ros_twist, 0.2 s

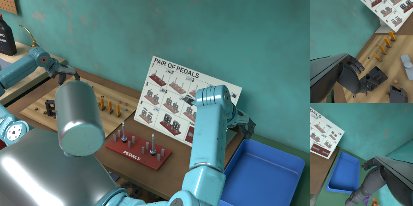R 422 -340 361, 0 0 -100, 97 -26 0, 96, tips 15 -12 123, 21 106 124, 4 106 125. L 494 513 111, 0 0 -100, -99 11 0, 40, tips 15 -19 124, 21 -74 125, 4 -74 125. Base. Camera -293 -671 1067, 61 52 -60, 66 -75 1

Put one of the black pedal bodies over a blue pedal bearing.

right_twist: {linear: {x: 0.000, y: 0.000, z: 0.000}, angular: {x: 0.00, y: 0.00, z: 0.00}}
right_gripper: {position: 0.096}
right_thumb: {thumb_x: 0.000, thumb_y: 0.000, thumb_z: 0.000}
right_index: {index_x: 0.000, index_y: 0.000, index_z: 0.000}
right_middle: {middle_x: 0.000, middle_y: 0.000, middle_z: 0.000}
left_twist: {linear: {x: 0.004, y: -0.018, z: -0.066}, angular: {x: 0.00, y: 0.00, z: -0.02}}
left_gripper: {position: 0.041}
left_thumb: {thumb_x: 0.000, thumb_y: 0.000, thumb_z: 0.000}
left_index: {index_x: 0.000, index_y: 0.000, index_z: 0.000}
left_middle: {middle_x: 0.000, middle_y: 0.000, middle_z: 0.000}
cmd_vel: {linear: {x: 0.000, y: 0.000}, angular: {z: 0.00}}
